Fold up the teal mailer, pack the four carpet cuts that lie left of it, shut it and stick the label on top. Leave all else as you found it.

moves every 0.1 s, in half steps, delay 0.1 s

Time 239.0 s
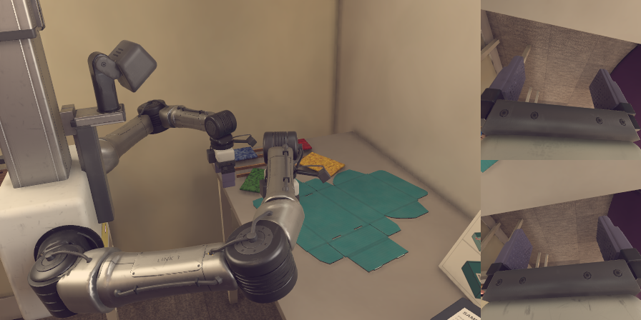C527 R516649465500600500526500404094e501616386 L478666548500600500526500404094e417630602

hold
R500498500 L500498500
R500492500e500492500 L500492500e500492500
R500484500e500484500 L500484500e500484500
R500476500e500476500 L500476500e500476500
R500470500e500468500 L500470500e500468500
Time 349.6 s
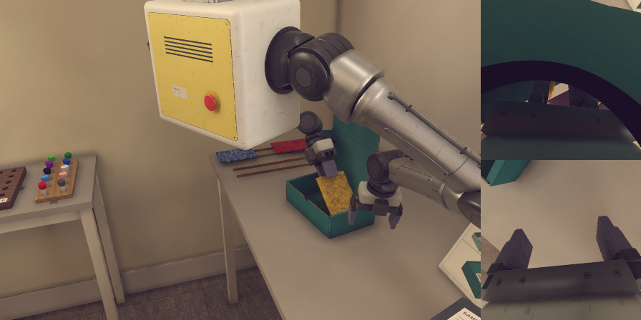C527 R574667482491598519599511490093e599600398 L559667542527575440531434431028e472618599

L491556526531500512500
L491564521528500512539
L492564513525500511500
L496558508523500511523
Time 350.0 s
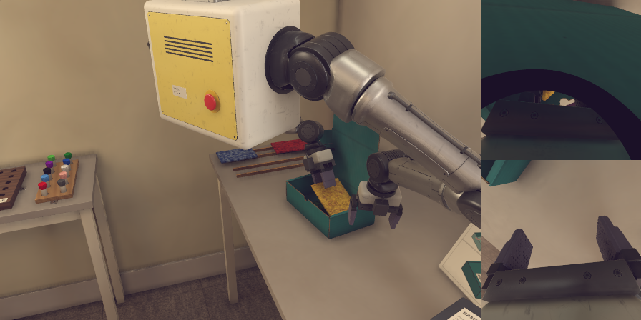C527 R574667482491598519599511490093e599600398 L557678546520587455535451420047e475617598

L499542508521500509500
L495520511521500509500
L497472510521500509495
L497428507521500509490
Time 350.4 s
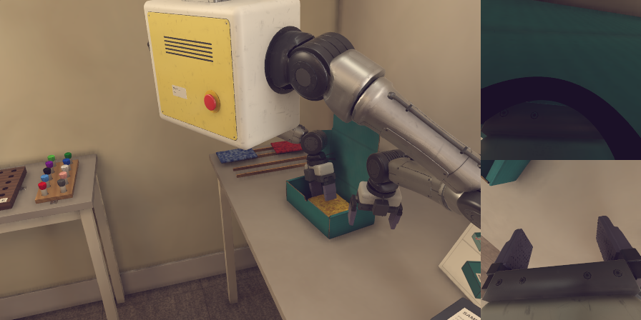C527 R574667482491598519599511490093e599600398 L556687548514594468537465414070e479619595

L499406506523500508500e530456528
L498412504521500509500
L498446501513500508500
L499482498
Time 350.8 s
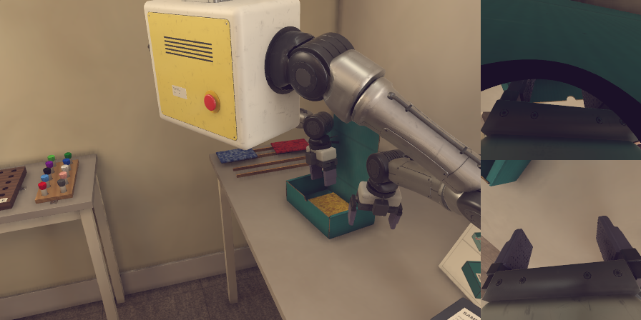C527 R574667483491598519599511490093e599600397 L556671550507599486539484410063e485611600

L499500498
hold
hold
hold
hold
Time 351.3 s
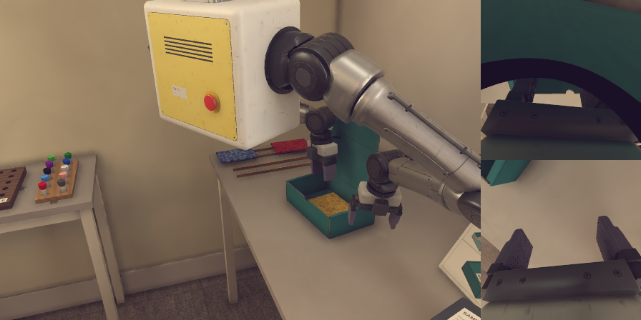C527 R574667482491598519599511490093e599600398 L556668550505599487540486409060e486610601

hold
hold
L500500503
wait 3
L473494544514504502494
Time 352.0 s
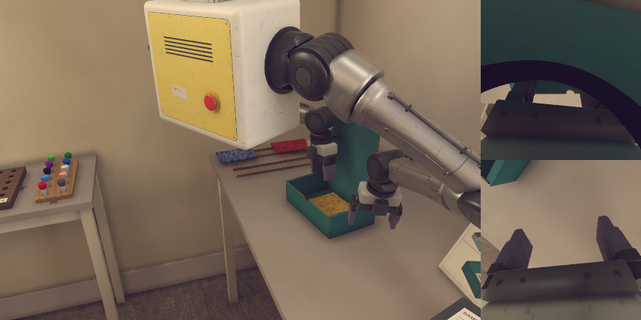C527 R574667482491598519599511490093e599600398 L555668550505599487540486409060e486610601

L445490591529508506489
L428486616536508509500
L431486613536508509484e450454548
L436488610536508509500e451452542
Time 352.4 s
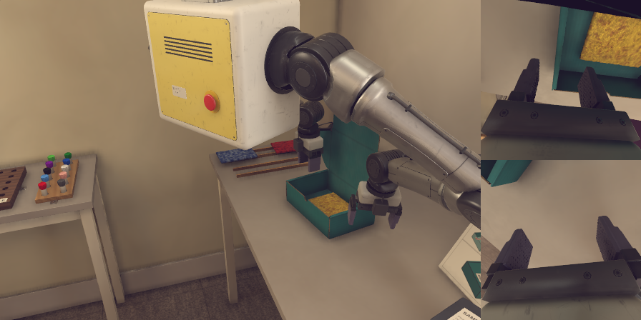C527 R574667483491598519599511490093e599600398 L544666568501600507535506407053e479604608

L441490611534508510491e454456535
L454494611533508511500
L474502615531508512496
L499510616529506509500
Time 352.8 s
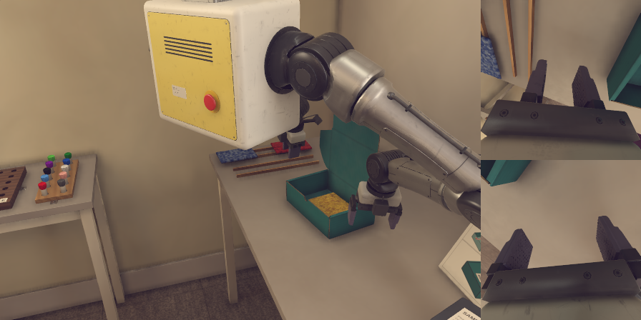C527 R574667483491598519599511490093e599600397 L534665589496596528529528409039e469595615

L519516616529506509496
L532520620527506510500e533488498
L540524619524506510497e544492493
L539530610526506509500e548504485
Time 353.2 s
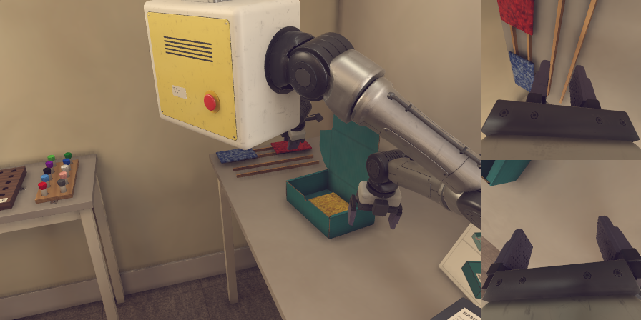C527 R574667482491598519599511490093e599600398 L536668614491587548522548415031e471592616

L533538597526504509500
L523550577527504507500
L515558556526502506500
L508542529517502503500
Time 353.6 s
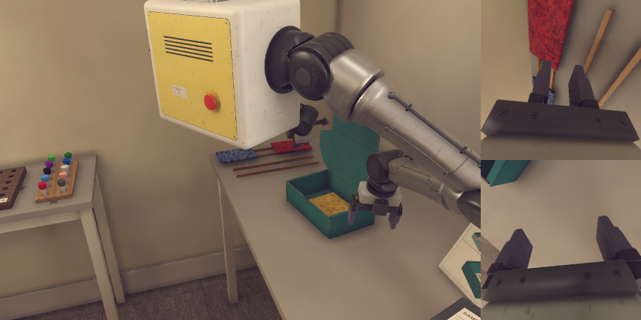C527 R574667483491598519599511490093e599600398 L543677637486574565515567427028e481595612

hold
hold
L502500499500500500500
hold
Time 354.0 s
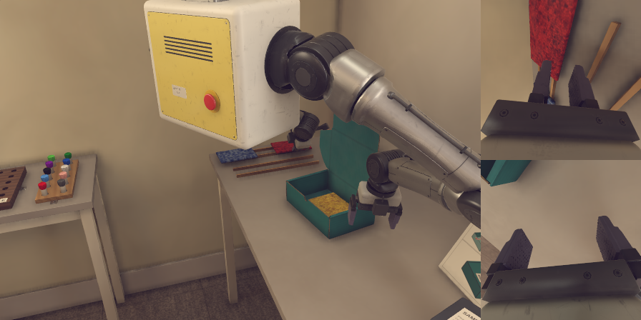C527 R574667483491598519599511490093e599600398 L543681639486571569514571431028e485599609

L500504500
L497516517
L494528533500502500500
L493534539
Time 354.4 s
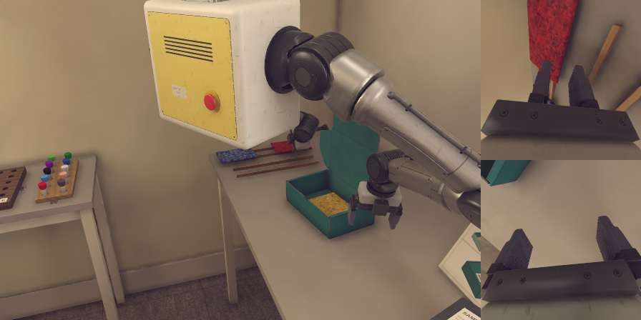C527 R574667482491598519599511490093e599600398 L543683642486571569514571431028e485600608

L495534538500502500500
L495530531
L495520523
L497512520
